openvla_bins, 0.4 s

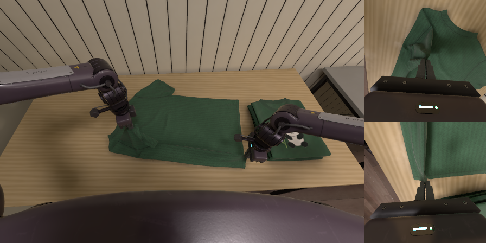R 293 150 684, 0 52 85, 11 -85 52, 3. L -229 19 676, 0 53 85, -29 -81 51, 2. Base. Head 0 58. Camera 734, 0 -53 -85

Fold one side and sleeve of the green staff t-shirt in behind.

129 122 144 127 129 130 11 131 116 168 127 107 95 3 128 128 128 128 128
